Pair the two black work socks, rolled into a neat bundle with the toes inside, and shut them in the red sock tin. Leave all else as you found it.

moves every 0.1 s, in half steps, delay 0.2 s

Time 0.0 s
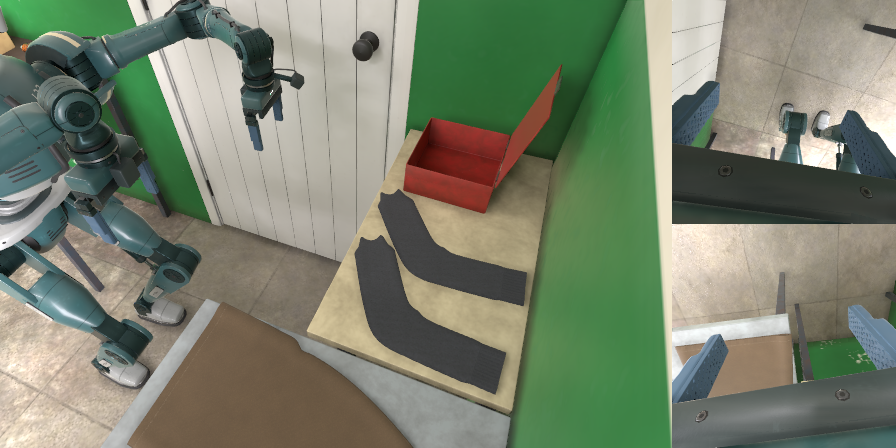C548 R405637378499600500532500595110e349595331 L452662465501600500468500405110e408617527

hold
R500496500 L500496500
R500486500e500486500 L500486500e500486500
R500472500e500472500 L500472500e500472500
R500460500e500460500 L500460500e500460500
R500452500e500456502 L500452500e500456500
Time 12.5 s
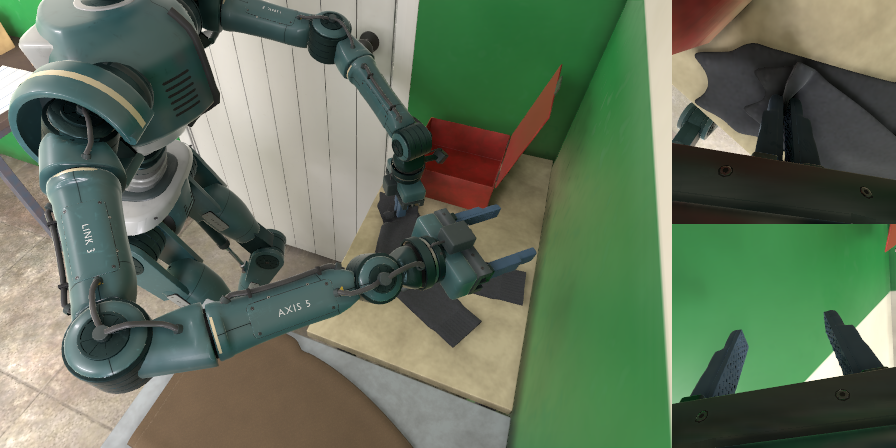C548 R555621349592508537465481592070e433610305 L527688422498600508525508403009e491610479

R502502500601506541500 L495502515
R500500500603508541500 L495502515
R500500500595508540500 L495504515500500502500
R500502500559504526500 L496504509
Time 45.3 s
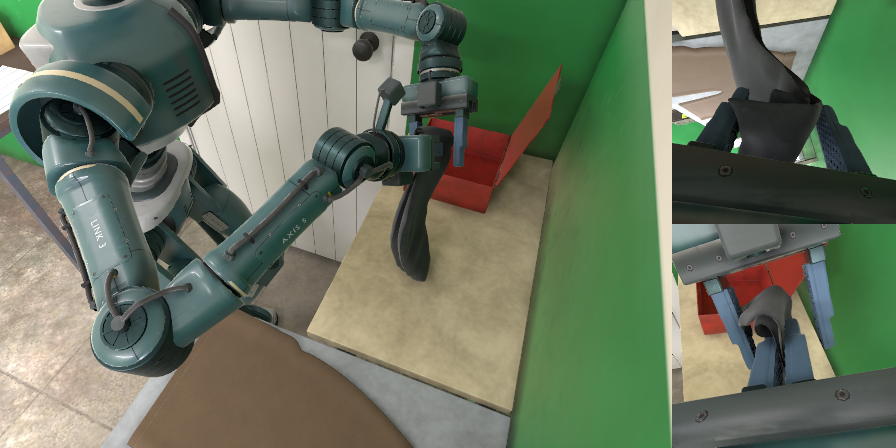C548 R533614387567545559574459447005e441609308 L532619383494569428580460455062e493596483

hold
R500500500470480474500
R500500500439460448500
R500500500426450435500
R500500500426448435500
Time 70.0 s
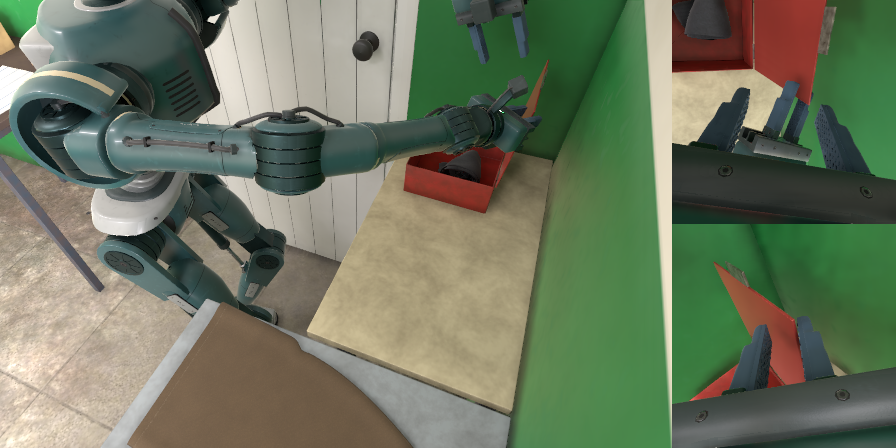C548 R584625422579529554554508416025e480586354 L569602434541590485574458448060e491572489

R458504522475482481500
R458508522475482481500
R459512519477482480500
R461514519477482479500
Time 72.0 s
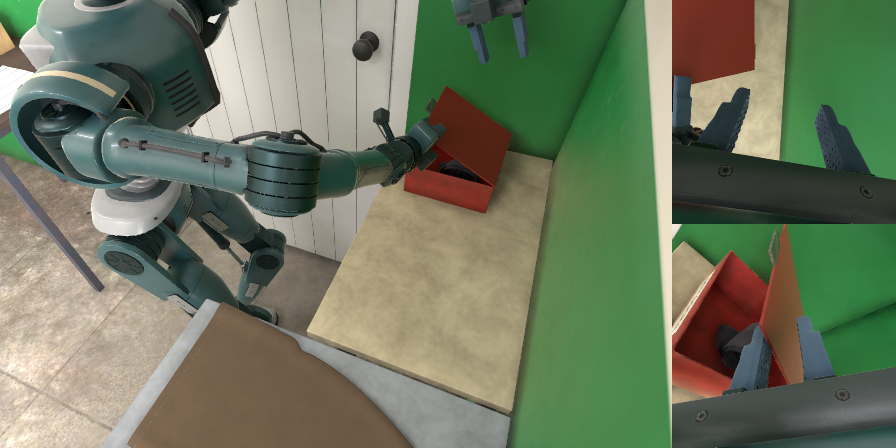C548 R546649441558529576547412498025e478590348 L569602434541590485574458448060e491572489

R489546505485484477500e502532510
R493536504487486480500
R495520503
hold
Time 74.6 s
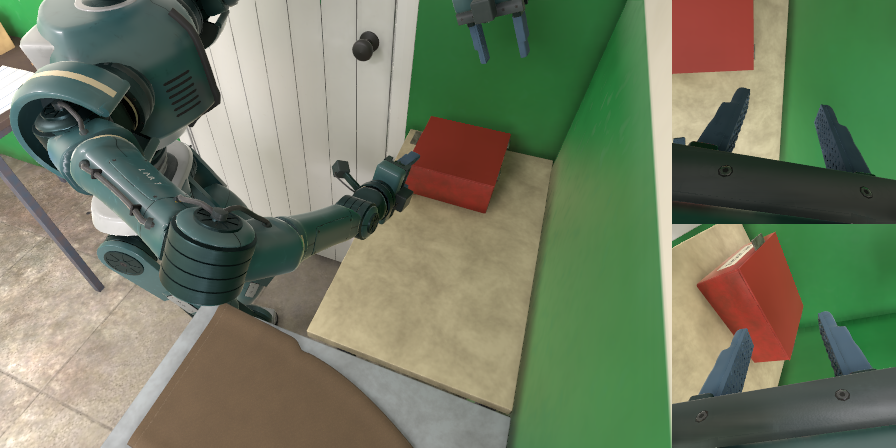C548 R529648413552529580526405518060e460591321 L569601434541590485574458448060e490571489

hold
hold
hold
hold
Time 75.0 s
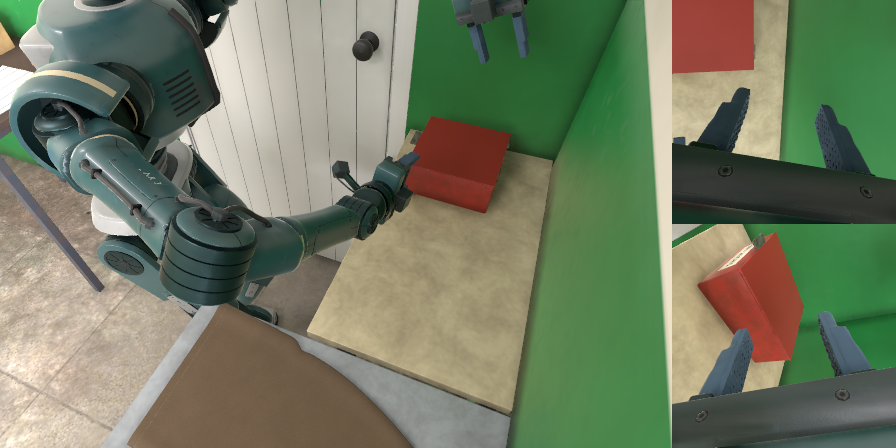C548 R529649413552529580526405518060e460591321 L569602434541590485574458448060e490571489

hold
hold
hold
hold
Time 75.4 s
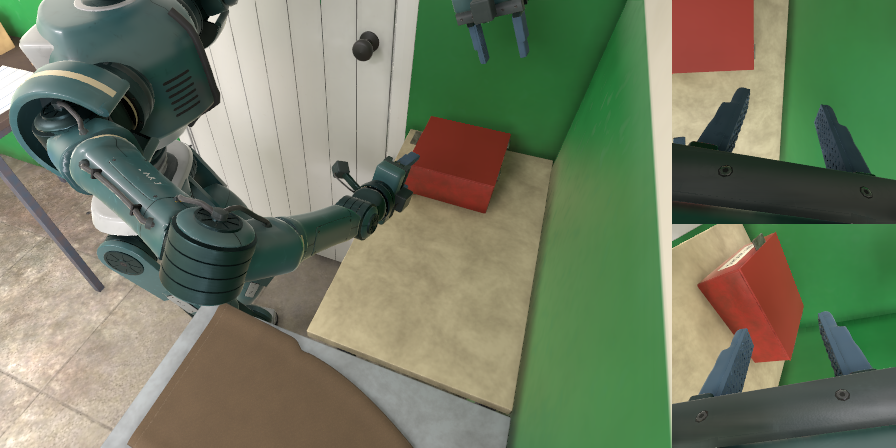C548 R529649413552529580526405518060e460591321 L569602434541590485574458448060e490571489

hold
hold
hold
hold
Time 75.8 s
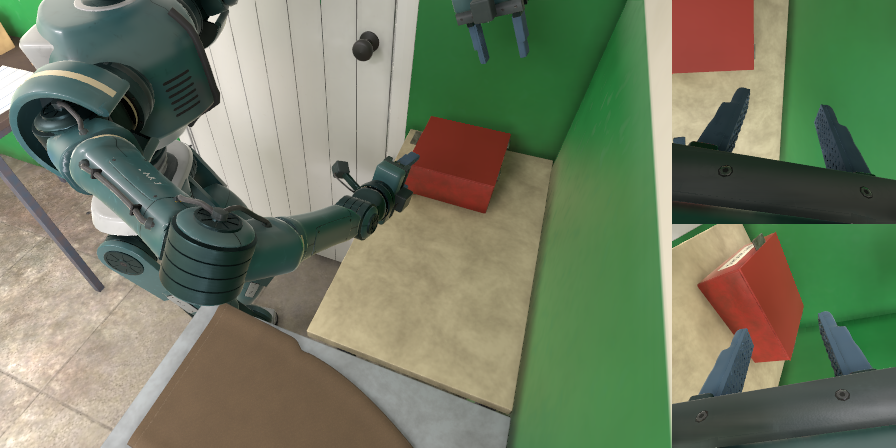C548 R529649413552529580526405518060e460591321 L569602434541590485574458448060e490571489

done
